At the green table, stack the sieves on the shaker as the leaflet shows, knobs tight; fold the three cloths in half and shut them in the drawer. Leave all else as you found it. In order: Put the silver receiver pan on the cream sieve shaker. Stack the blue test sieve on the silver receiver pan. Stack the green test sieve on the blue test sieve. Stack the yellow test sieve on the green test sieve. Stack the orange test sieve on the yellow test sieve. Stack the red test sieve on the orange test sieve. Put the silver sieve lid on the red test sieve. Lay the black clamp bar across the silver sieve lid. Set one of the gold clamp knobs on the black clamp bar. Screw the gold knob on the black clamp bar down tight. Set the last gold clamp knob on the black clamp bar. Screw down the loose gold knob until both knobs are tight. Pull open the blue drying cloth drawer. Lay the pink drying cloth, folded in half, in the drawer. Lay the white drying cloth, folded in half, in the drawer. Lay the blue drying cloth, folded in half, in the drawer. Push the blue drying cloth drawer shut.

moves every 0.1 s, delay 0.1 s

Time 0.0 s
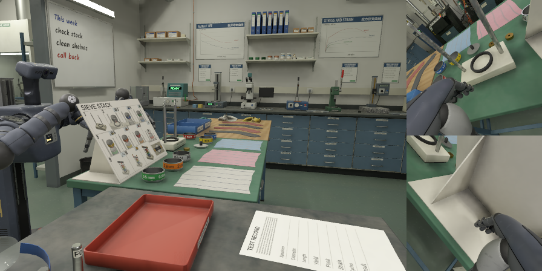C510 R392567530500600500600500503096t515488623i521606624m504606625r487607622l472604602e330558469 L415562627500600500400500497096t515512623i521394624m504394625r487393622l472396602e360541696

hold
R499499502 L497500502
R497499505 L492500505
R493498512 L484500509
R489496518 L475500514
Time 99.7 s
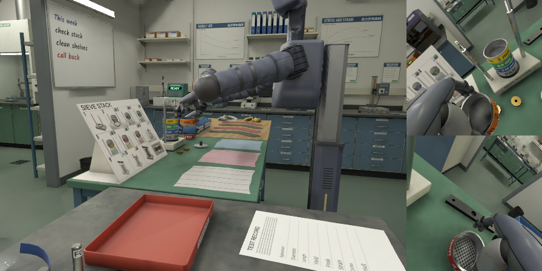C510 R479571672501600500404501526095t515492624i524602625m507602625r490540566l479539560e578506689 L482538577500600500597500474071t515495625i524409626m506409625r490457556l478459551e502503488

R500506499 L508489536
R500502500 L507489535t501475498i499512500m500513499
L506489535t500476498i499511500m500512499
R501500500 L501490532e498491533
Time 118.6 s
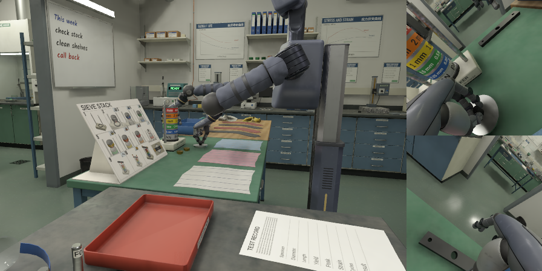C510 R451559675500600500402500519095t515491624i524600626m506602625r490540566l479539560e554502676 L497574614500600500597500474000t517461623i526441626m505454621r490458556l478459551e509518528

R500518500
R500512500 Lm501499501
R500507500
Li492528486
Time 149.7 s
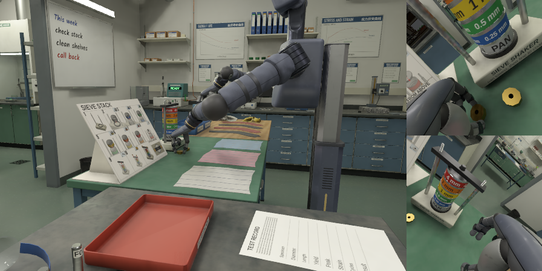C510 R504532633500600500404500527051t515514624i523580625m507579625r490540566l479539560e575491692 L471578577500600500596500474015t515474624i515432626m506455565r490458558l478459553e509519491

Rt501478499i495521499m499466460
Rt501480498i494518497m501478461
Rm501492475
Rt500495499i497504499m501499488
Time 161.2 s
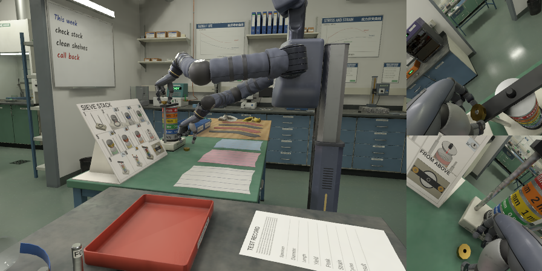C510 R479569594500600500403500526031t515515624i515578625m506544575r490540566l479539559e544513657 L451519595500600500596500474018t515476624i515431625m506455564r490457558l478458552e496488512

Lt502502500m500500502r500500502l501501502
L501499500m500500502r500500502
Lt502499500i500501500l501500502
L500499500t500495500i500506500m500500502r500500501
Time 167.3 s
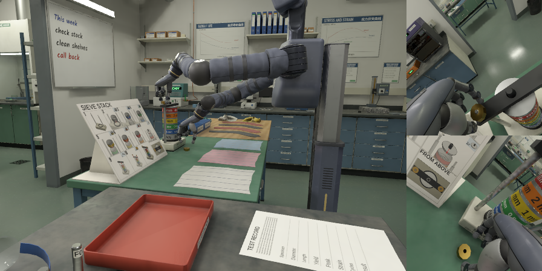C510 R479569594500600500403500526031t515515624i515578625m506544575r490540566l479539559e544513657 L451519595500600500597500474013t501472625i529433626m506455570r490458562l478459556e496488512

Lt510498499i491502499
Lt504490498i498510498
Lt501485497i501516497
Lt497486497i502515497
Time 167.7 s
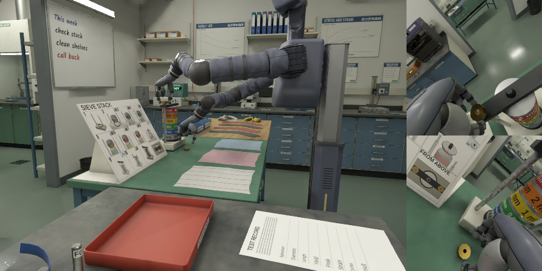C510 R479569594500600500403500526031t515515624i515578625m506544575r490540566l479539559e544513657 L451519595500600500596500474017t516475624i515431625m506455570r490458562l478459556e496488512

hold
Lt497486497i504514496
Lt496486497i505515496
Lt496485497i506515496
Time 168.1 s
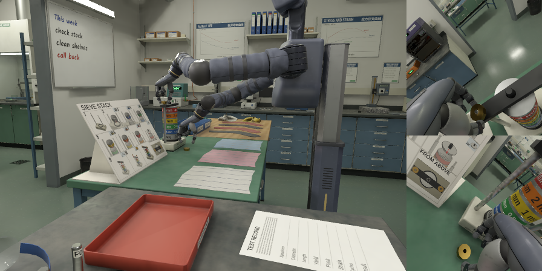C510 R479569594500600500403500526031t515515624i515578625m506544575r490540566l479539559e544513657 L451519595500600500597500474015t514473624i515433625m506455570r490458562l478459556e496488512

Lt497483497i505516496
Lt498483497i504517496
Lt500482498i502517496
Lt501483498i499517496
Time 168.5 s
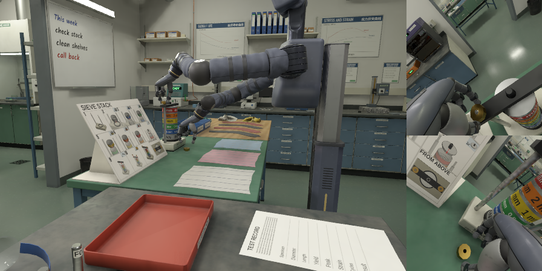C510 R479569594500600500403500526031t515515624i515578625m506544575r490540566l479539559e544513657 L451519595500600500597500474010t505470624i526435626m506455570r490458562l478459556e496488512

Lt496497500i502504499
Lt496501500i503500500
Lt496503500i504499499
Lt500505500i501497500
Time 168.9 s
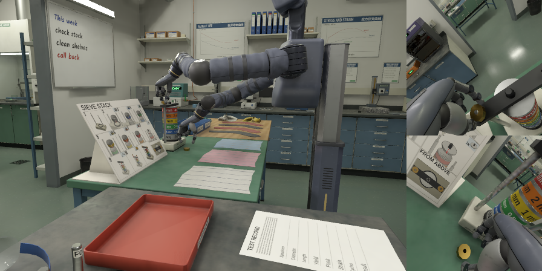C510 R479569594500600500403500526031t515515624i515578625m506544575r490540566l479539559e544513657 L451519595500600500596500474005t498467624i532438626m506455570r490458562l478459556e496488512

Lt507508500i493493500
Lt515509500i485491500
Lt518507500i483493500
Lt513502500i489499500
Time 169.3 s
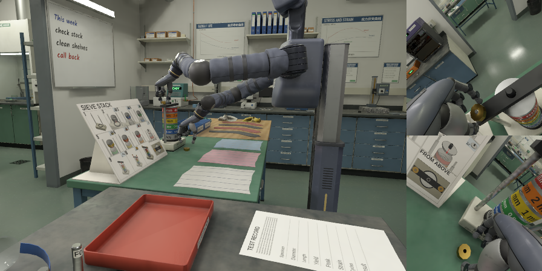C510 R479569594500600500403500526031t515515624i515578625m506544575r490540566l479539559e544513657 L451519595500600500596500474016t504474624i526431626m506455570r490458562l478459556e496488512

Lt506494499i495507499
Lt502486497i501514497
Lt501485497i502516497
Lt497487497i502514497
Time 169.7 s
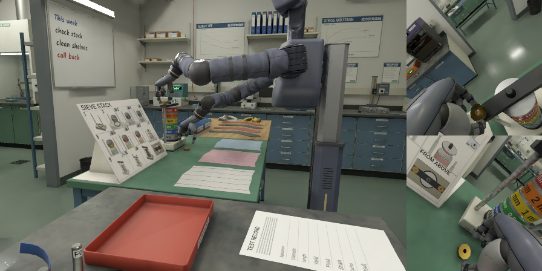C510 R479569594500600500403500526031t515515624i515578625m506544575r490540566l479539559e544513657 L451519595500600500596500474015t517474624i515432625m506455570r490458562l478459556e496488512

Lt496487497i502514497
Lt496486497i504514496
Lt495485497i505515496
Lt495484497i505516496
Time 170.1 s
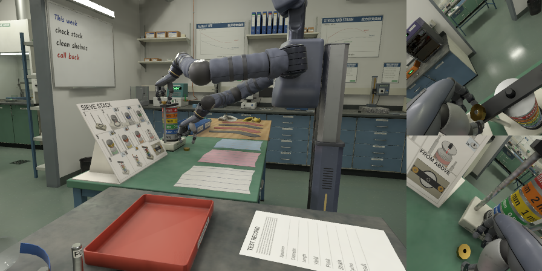C510 R479569594500600500403500526031t515515624i515578625m506544575r490540566l479539559e544513657 L451519595500600500596500474014t513473624i518433626m506455570r490458562l478459556e496488512

Lt496483497i504516496
Lt498482497i503517495
Li501517496
Lt502483498i498517496
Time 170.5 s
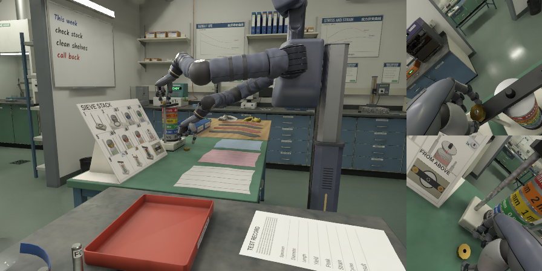C510 R479569594500600500403500526031t515515624i515578625m506544575r490540566l479539559e544513657 L451519595500600500597500474008t503469624i528436626m506455570r490458562l478459556e496488512

Lt495499500i503503500
Lt494502500i504500499
Lt497503500i503498499
Lt503507500i496494500
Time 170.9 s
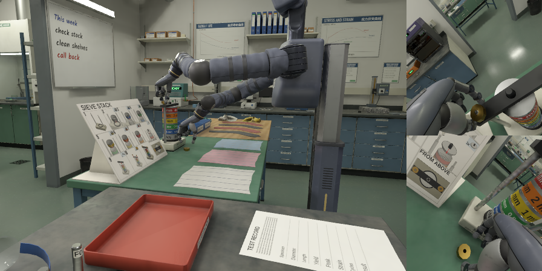C510 R479569594500600500403500526031t515515624i515578625m506544575r490540566l479539559e544513657 L451519595500600500597500474007t497468624i533438626m506455570r490458562l478459556e496488512

Lt512509500i488492500
Lt517508500i483493500
Lt515504500i486497500
Lt509497499i493504499
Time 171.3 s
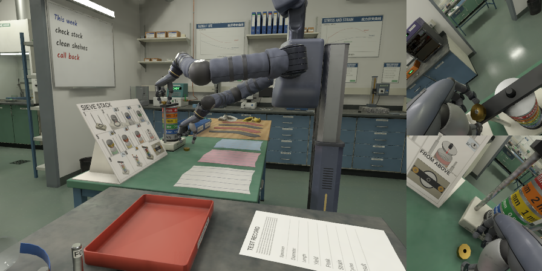C510 R479569594500600500403500526031t515515624i515578625m506544575r490540566l479539559e544513657 L451519595500600500596500474019t511476625i519429626m506455570r490458562l478459556e496488512

L500500500t504489498i499511498
Lt502485497i502515497
Lt498486497i502514497
Lt497486497
Lt496486497i503514497
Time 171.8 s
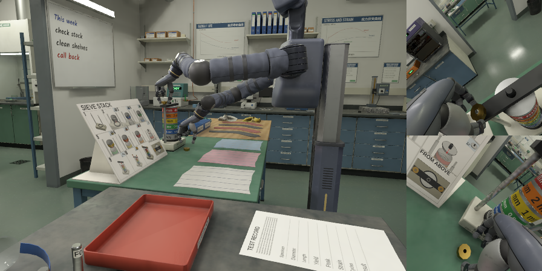C510 R479569594500600500403500526031t515515624i515578625m506544575r490540566l479539559e544513657 L451519595500600500596500474015t516474624i515433625m506455570r490458562l478459556e496488512

Lt496485496i505515496
Lt496484497i506515496
Lt497483497i505516496
Lt498482498i503516496
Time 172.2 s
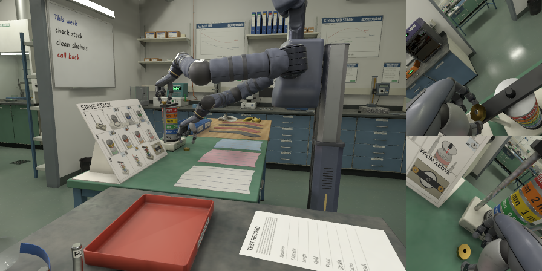C510 R479569594500600500403500526031t515515624i515578625m506544575r490540566l479539559e544513657 L451519595500600500597500474013t509473624i520433626m506455570r490458562l478459556e496488512

Lt500482498i501517496
hold
Lt496498500i503503500
Lt495501500i504500500
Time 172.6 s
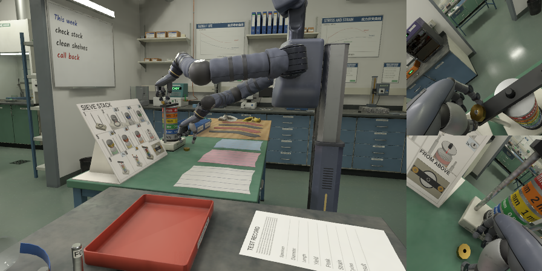C510 R479569594500600500403500526031t515515624i515578625m506544575r490540566l479539559e544513657 L451519595500600500596500474005t501467624i529438626m506455570r490458562l478459556e496488512

Lt495503500i504499500
Lt501505499i500496499
Lt509508499i492493499
Lt517509500i485492500
